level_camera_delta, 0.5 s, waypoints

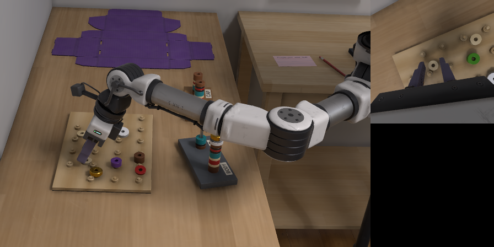R -183 827 1193, -42 91 6, 13 -1 99, 35. Base. Camera 866, 3 52 85, 100 -6 0

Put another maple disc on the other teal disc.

R500514500500500500500 B500500500
